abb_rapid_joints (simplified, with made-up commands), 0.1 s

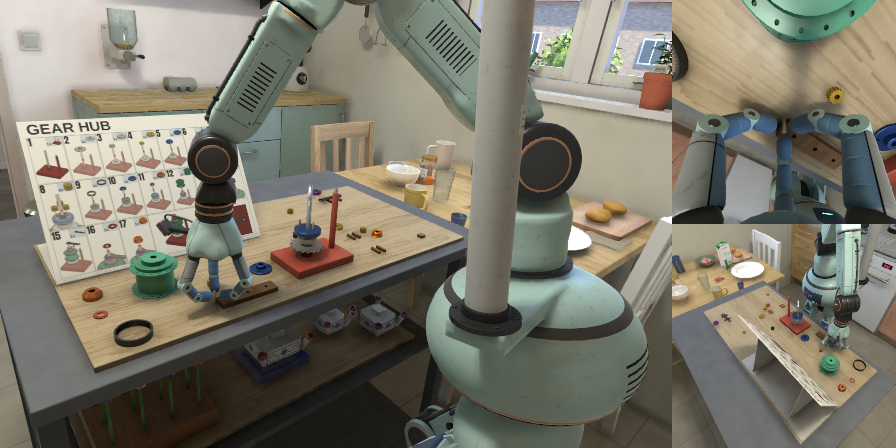R joints -46 36 108 -12 30 145, 307 350 28, 1 1 -100, 3 -100 -1, 18, tips 0 -17 133, 15 8 133, -15 9 133. Torso joints 264. Base. Camera -295 715 466, 62 -68 -39, -71 -70 8
MoveAbsJ [-46.1,36.1,108.4,-12.4,29.5,144.8], v10, fine, tool0;
g_MoveTo 18.2;
Set_thumb [0.0,-17.4,133.1];
Set_index [14.8,8.5,132.8];
Set_middle [-14.5,8.7,132.7];
Set_torso [263.6];
Set_base [0.0,0.0,0.0];

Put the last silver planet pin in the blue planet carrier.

MoveAbsJ [-46.1,36.1,108.4,-12.4,29.5,144.7], v10, fine, tool0;
g_MoveTo 7.4;
Set_thumb [0.0,-11.4,133.1];
Set_index [9.8,5.5,132.8];
Set_middle [-10.5,5.7,132.7];
Set_base [-0.1,0.1,0.0];
